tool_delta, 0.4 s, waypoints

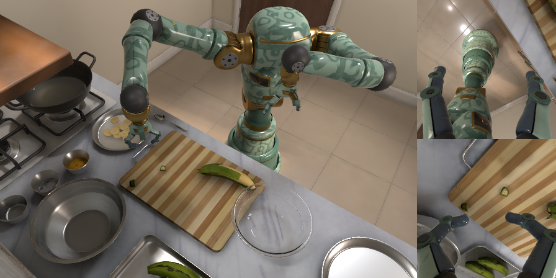R -163 687 562, 0 100 0, 96 0 28, 35, tips 0 -23 84, 0 23 85. L 219 630 650, 0 100 0, -99 0 -17, 83, tips 0 50 96, 0 -49 97. Camera 812, 2 76 65, 100 -2 0

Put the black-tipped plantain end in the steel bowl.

R473463553501500494497t500501500i500498499 L500500500500500500500
